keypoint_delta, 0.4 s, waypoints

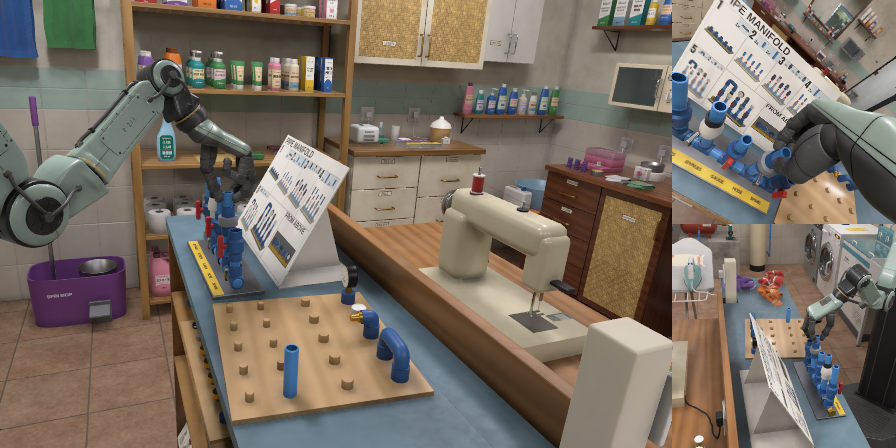R -212 304 1064, 2 100 -3, 91 -1 41, 11, tips 19 39 148, 31 68 149, 7 72 149, -14 52 67. Camera 500, 2 32 95, 100 -6 0

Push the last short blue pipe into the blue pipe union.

R500500500496501498505501502t500497500i500504500m500503500r500500500
